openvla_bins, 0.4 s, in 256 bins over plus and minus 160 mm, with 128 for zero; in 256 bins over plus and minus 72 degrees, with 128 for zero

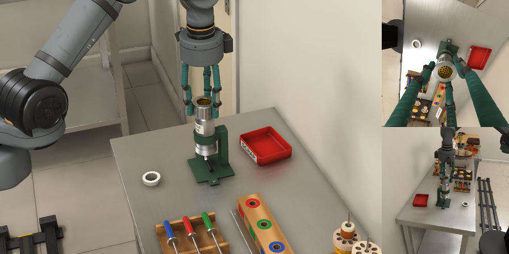R 33 -48 1546, 5 82 57, 24 -56 79, 57. Camera 1031, -5 -82 -57

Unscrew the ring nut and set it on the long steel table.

128 127 128 124 58 80 95
